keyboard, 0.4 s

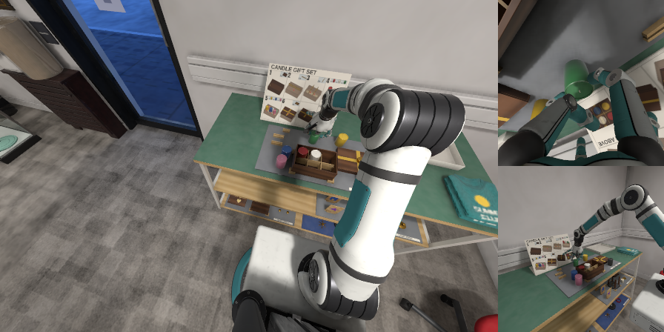R 351 621 628, 11 96 27, 35 -29 89, 158, tips 0 29 106, 28 -9 147, 69 96 129, -69 95 129, -29 -9 148. Base. Camera 697, 0 83 56, 100 0 0

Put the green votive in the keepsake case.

> d6 r49 s25 e9
